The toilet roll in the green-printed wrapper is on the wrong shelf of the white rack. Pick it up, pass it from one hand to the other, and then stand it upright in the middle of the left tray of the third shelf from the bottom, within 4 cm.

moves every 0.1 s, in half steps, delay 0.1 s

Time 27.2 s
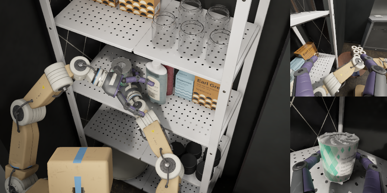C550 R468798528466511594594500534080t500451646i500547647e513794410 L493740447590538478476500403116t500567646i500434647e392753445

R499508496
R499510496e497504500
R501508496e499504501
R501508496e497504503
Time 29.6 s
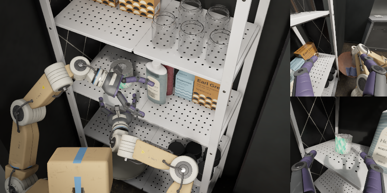C550 R465791487489510599599500511119t500432646i500567647e524777399 L494740447590538478476500403116t500567646i500434647e392753445

hold
R499496496
hold
R500498497
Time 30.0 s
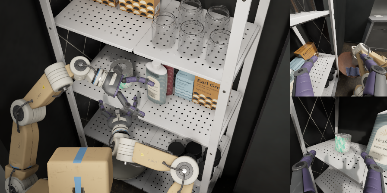C550 R465791485490510599599500511122t500431646i500569647e524775398 L494740447590538478476500403116t500567646i500434647e392753445

hold
hold
hold
hold
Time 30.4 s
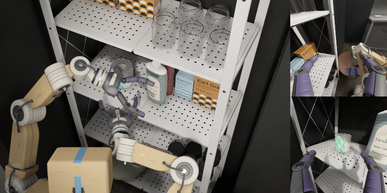C550 R465791485490511599599500510122t500431646i500569647e524775398 L494740447590538478476500403116t500567646i500434647e392753445

hold
hold
hold
hold
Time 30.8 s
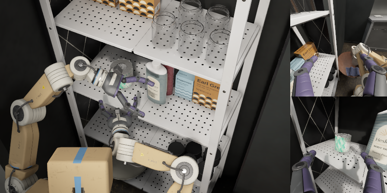C550 R465791485490511599599500510122t500431646i500569647e524775398 L494740447590538478476500403116t500567646i500434647e392753445

done
